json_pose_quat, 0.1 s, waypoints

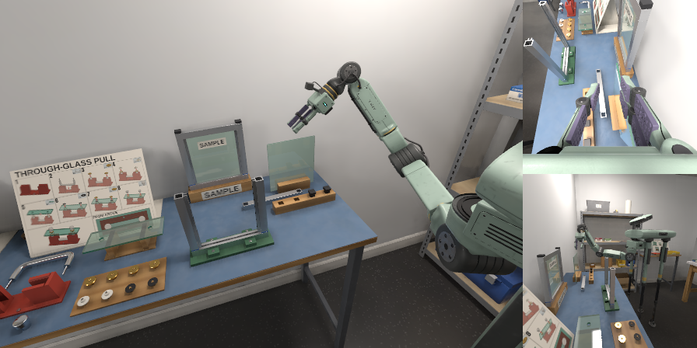R 799 92 292, 23 71 -66, 95 -33 -2, 34. Base. Camera 87 570 616, 78 -35 -52, -45 -89 -8
{"arm": {"position": [0.799, 0.092, 0.292], "rotation": [0.248, -0.745, -0.525, -0.328], "gripper": 0.034}, "base": [0.000, 0.000, 0.000]}

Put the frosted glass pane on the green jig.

{"arm": {"position": [0.824, 0.070, 0.266], "rotation": [0.263, -0.710, -0.576, -0.309]}}
